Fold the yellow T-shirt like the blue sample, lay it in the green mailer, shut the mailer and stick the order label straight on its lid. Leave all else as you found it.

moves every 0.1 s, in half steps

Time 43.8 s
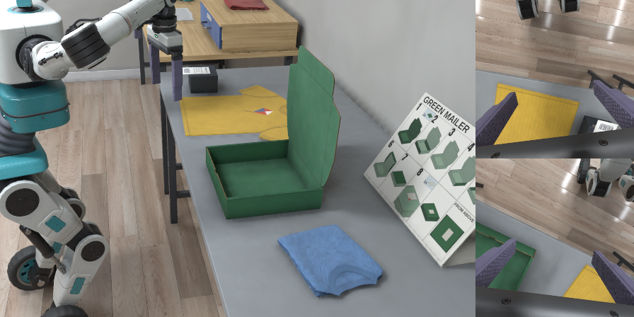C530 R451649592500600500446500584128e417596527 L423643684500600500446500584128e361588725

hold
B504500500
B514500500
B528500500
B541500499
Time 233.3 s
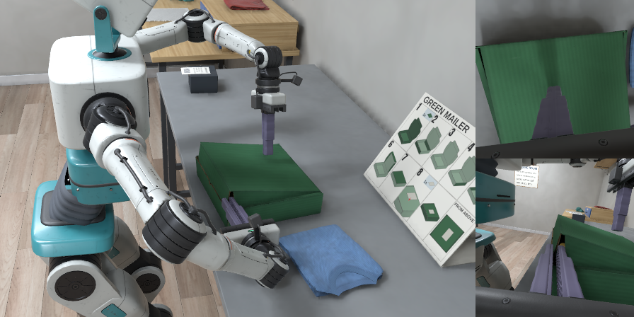C530 R497689517465503594594501535007e476638419 L524683568503597475536475410000e471614640

L479476448
L476488438503502501500
L475492434
L476492433
L477490435
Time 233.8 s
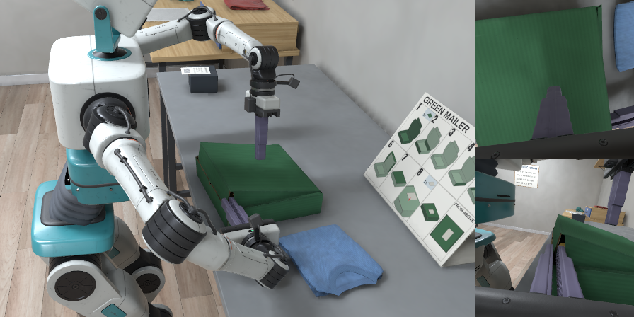C530 R497689517465503594594501535007e476638419 L518679551501598479534480408000e476609628

L475490436
L475492434
L475492434
L477490435
L477490435
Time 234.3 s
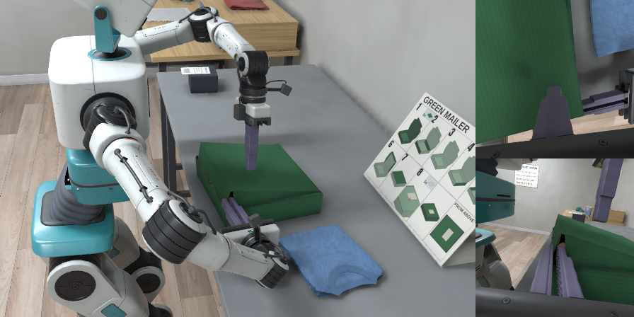C530 R497690517465503594594501535007e476638419 L511676533501598479534480408000e478606615

L475492436
L476494438
L480502445
L483510450
L485514454
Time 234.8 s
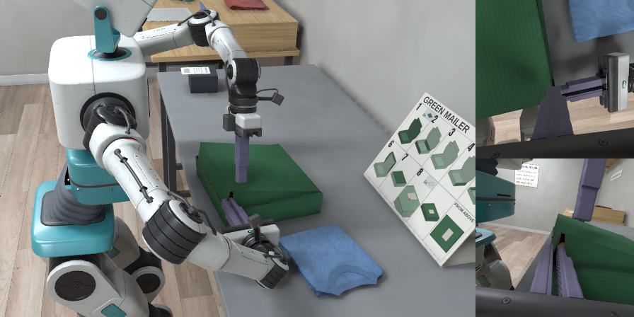C530 R497690517465503594594501535007e476638419 L505676517501598479534480408000e479606602

L487512462
L493508479
L499502494
hold
hold
L499508498
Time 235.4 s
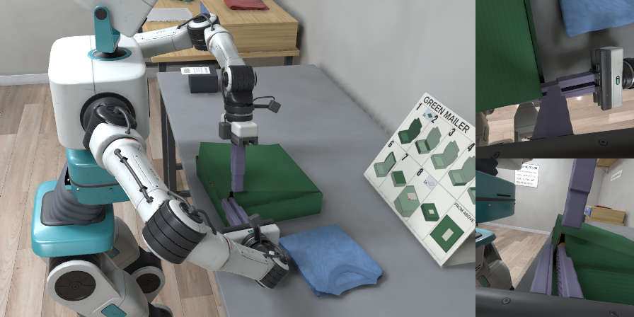C530 R497690517465503594594501535007e476638419 L503677511501598478534479408000e479606597

L499516498498500501500
L499520498
L500518500497500499500
L499518498
L499516498
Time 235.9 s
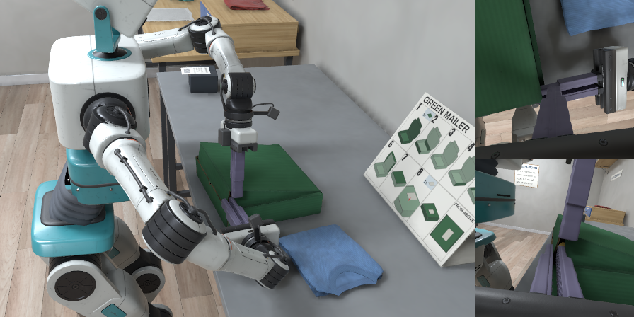C530 R497690517465503594594501535007e476638419 L503682511501597477534478409000e480609598

L498510501
L498504505
L499502507
L499500507
L498500505
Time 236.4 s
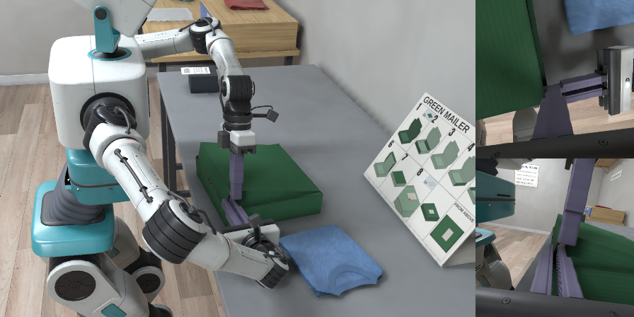C530 R497690517465503594594501535007e476638419 L503684512501597477534478409000e480609599

R501500497 L498500505
R502500495 L497500504
R502500495 L497500504
R503500496 L498500505
R503500496
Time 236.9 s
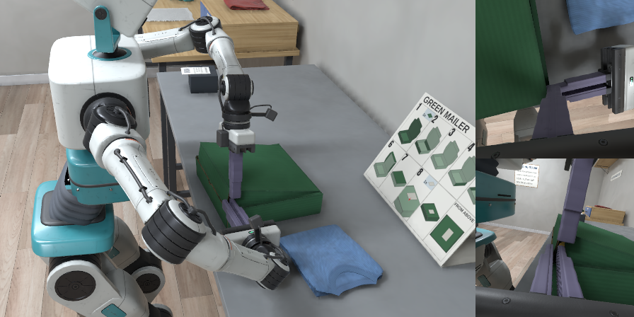C530 R498690516465503594594501535007e476638419 L502684513501597477534478409000e480609601

R502500495 L498500505
R502500495 L498500505
L498500505
R501500497 L498502505
R502500495 L498502505
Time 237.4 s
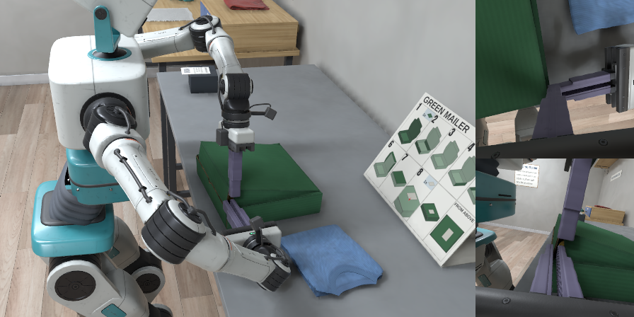C530 R498690515465503594594501535007e476637419 L502683514501597477534478409000e480609602

R502500495
L499500503
hold
hold
hold
R503498496 L497500504
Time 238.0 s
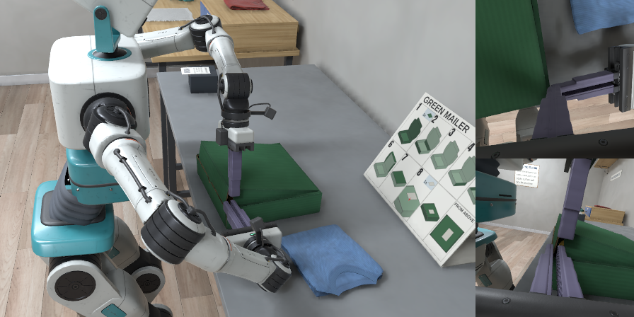C530 R498690514465503594594501535007e476637419 L501683515501597477534478409000e480609603

R504498491 L497500508
R503496489 L497500511
R503496489 L497502511
R503496489 L498502510
R504496491 L498500510500502500500
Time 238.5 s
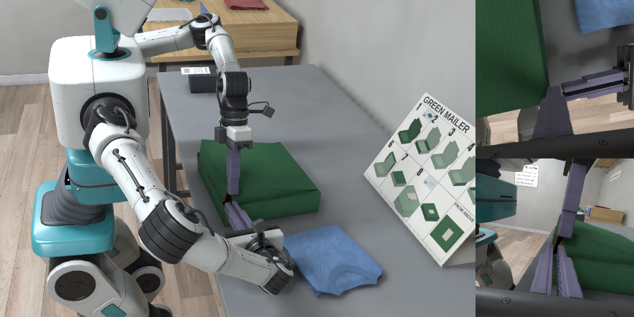C530 R499689511465503594594501535007e475637418 L501684517501597477534478409000e480608605

R504496491 L497500511
R503496489 L497500511
R503498489 L497500511
R505496488 L497500508
R507482483 L499490503
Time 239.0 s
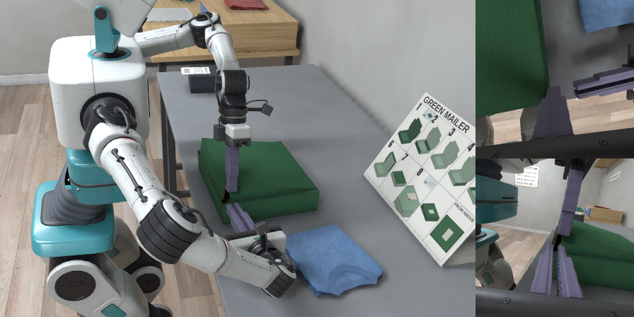C530 R500688508465503594594501535007e474636418 L500683520501597476533477408000e480608608

R509470477 L501478497
R509464475 L501472493
R509464475 L501474497
R508466480 L497482529506502499500
R505466488 L491488564512504496500
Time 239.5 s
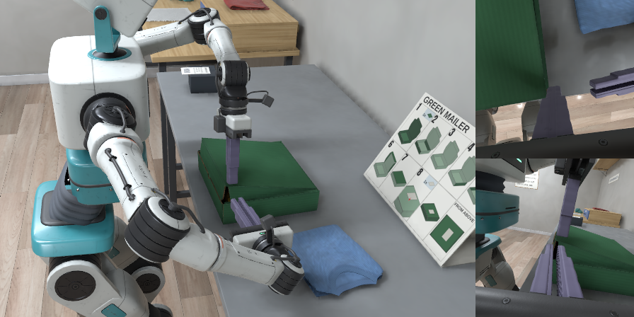C530 R503679502465503594594501535007e470633415 L500677522501598478532479408000e479605609

R504466491 L489490578513504495500
R504468491 L489492578512504496500
R502480495 L487500570508502498500
R499494498 L486506564
R500500500 L486508559
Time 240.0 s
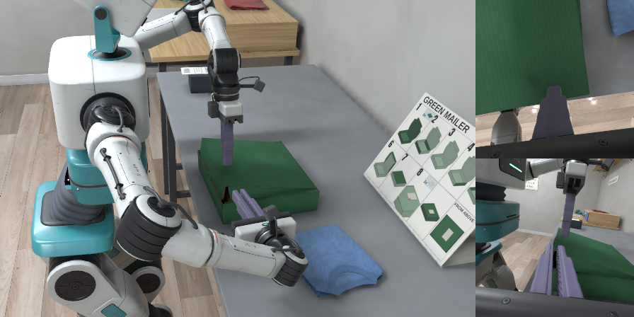C530 R504672500465503594594501535007e467632414 L496676542504599486530486406000e474601624

L487510557
L487510557
L488508554
L493506533
hold
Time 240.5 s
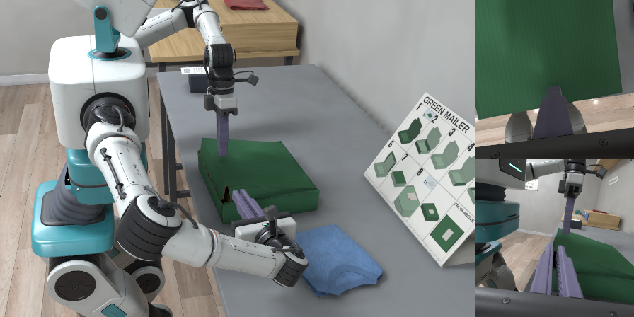C530 R504672500465503594594501535007e467632414 L493679556504599486530485406000e469602637

L500500500
Le500492496
hold
hold
hold
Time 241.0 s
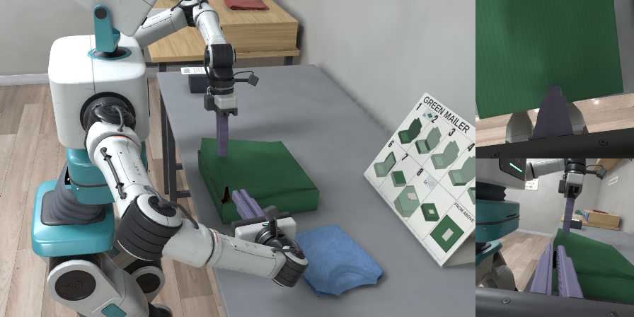C530 R504672500465503594594501535007e467631414 L493679556504599487530486406000e469601636

L500504500
L500510500
L500512500
L500512500
L499512498
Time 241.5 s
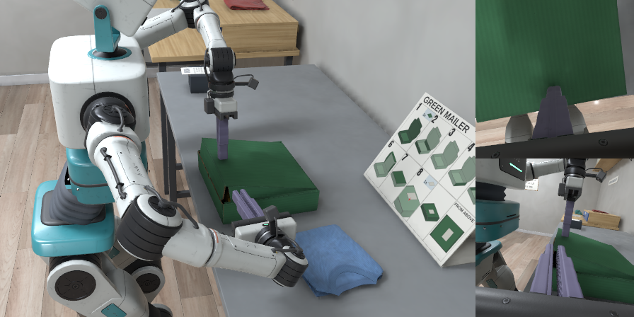C530 R504672500465503594594501535007e467631414 L493681556504599487530486406000e470602636

L499510498
L500510500
L500514500
L500514500
L500514500
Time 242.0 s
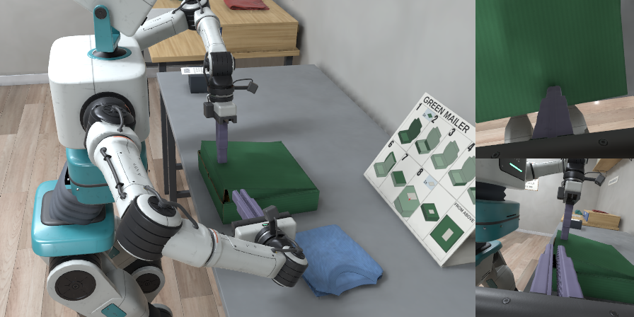C530 R504672500465503594594501535007e467631414 L493684556504599486530486406000e470603636

L500514500
L500514500
L500512500
L500512500
L500512500
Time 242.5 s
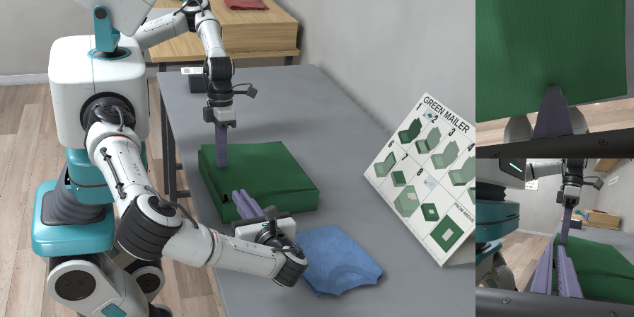C530 R504672500465503594594501535007e467631414 L493687556504599486530486406000e471605636

L500512500
L498512501
L498514501
L498512501
L498508501
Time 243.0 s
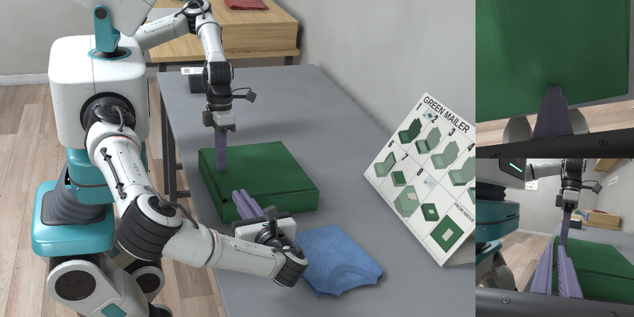C530 R504672500465503594594501535007e467631414 L492690556504599486530486406000e471606636

L500508500
L500508500
L500506500
L500504500
L500506500
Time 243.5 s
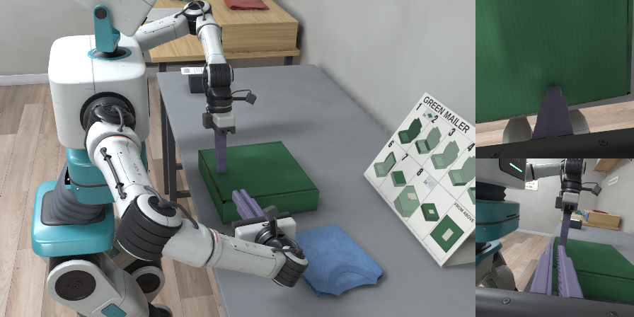C530 R504672500465503594594501535007e467631414 L492692556504599486530486406000e472607636

L500506500
L500506500
L500506500
L500506500
L499506498
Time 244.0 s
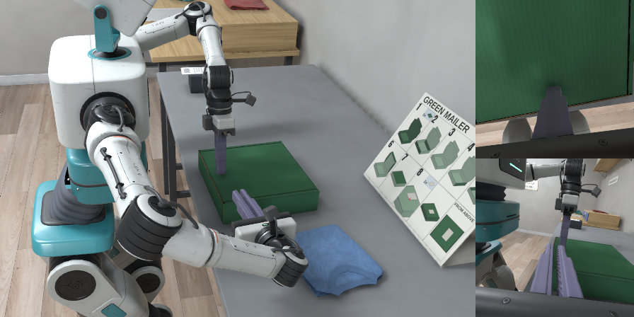C530 R504672500465503594594501535007e467631414 L492693556504599487530486406000e472608636

L499506498
L499506498
L499506498
L499508498
hold
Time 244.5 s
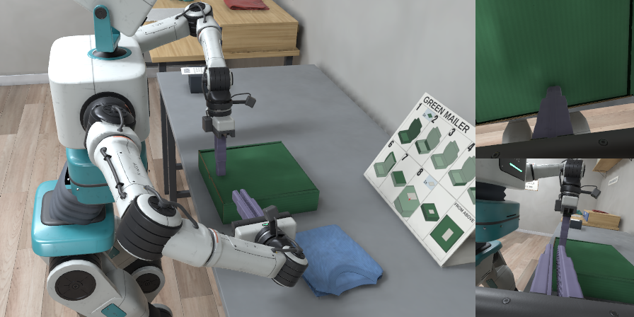C530 R504672500465503594594501535007e467631414 L492694556504599487530486406000e472608635

L499506498
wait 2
R503492501491510505500 L499498498
R507484501482522509500 L499492498
R507482501480526508500 L499486498
R507484501478524509500 L500484500
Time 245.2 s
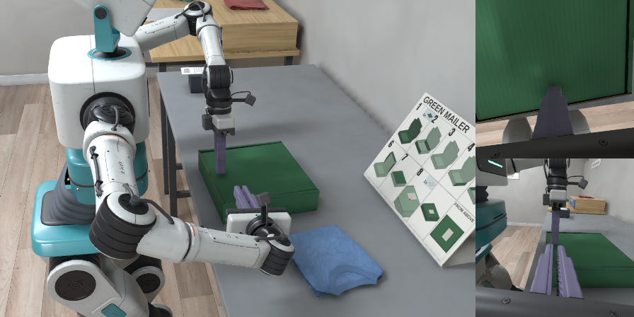C530 R505669500479514597597511520007e458628410 L492692555504599487530486406000e472608635

R507482501479524511500 L501484502
R506482499481524510500e436490486 L501484502
R512486501481524510500e446496492 L502482504
R515490503479524511503 L502480508
R518492504479524511500 L503478510
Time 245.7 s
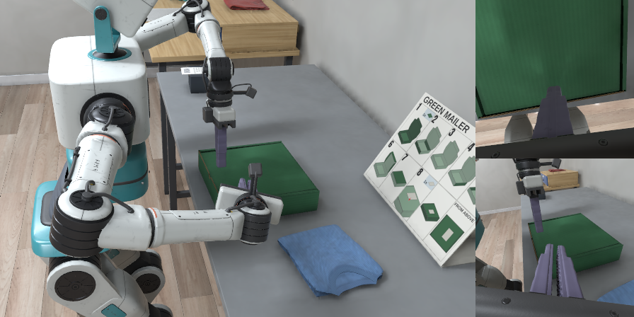C530 R508665501499532595597522493007e443625408 L492687557504599486530486406000e470606637

R517492502479524511505 L503478510
R517494502479524511500 L504480512
R515494503481524510500 L504480512
R515492503481526510500 L503478510
R516492501479526511503 L501478511
